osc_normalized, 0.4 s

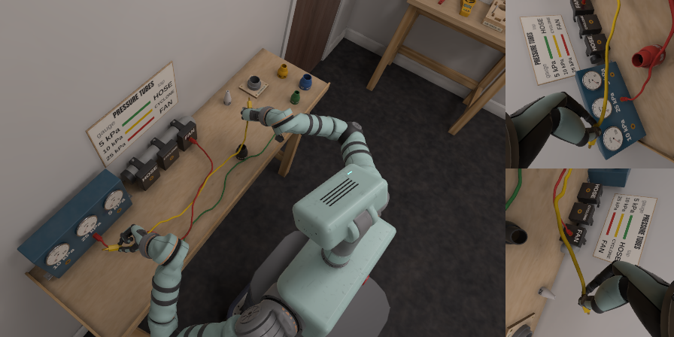R 551 -304 221, 53 -61 -58, 74 67 -3, 0, tips 11 31 105, 14 46 106, 5 38 53. L 492 315 221, 41 69 -60, -85 53 3, 0, tips 13 -31 104, 13 -48 105, 5 -38 52. Base. Camera 79 367 1214, 27 -43 -86, -76 -65 9

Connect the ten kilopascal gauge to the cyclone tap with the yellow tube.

[-0.109, 0.592, 0.004, -0.015, 0.007, 0.237, 1.00, -0.005, -0.024, 0.012, -0.007, 0.024, 0.017, 0.000, 0.000, 0.000, -0.095, 0.448, 0.000, 0.001, 0.015, -0.223, 1.00, 0.000, 0.000, 0.000, 0.000, 0.000, 0.000, 0.000, 0.000, 0.000, 0.000, 0.000, 0.000]
